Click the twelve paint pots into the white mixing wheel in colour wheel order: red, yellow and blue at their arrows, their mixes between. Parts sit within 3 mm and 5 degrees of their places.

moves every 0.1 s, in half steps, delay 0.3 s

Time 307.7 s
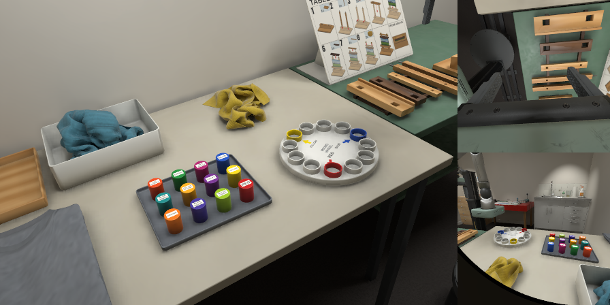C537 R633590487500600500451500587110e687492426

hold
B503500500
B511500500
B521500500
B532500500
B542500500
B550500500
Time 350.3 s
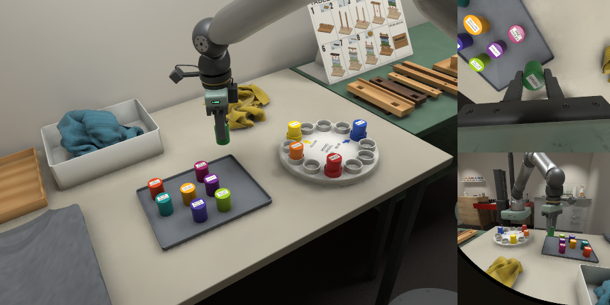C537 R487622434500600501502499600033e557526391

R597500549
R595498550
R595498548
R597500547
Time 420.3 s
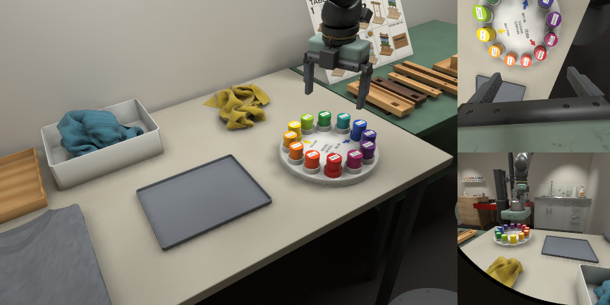C537 R547600423501600500575500434110e592496359

done
